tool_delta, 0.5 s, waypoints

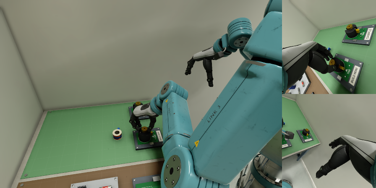R 227 353 630, 0 100 0, -56 0 83, 96, tips 15 -12 123, 21 106 124, 4 106 125. L 6 512 515, 0 100 1, 93 0 -36, 28, tips 15 -25 125, 24 -67 125, 6 -69 126. Base. Camera 1434, -1 56 83, 100 1 0

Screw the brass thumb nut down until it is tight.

R500500500 L501502501501499408499t500500500i500501500m500500499 B500500500
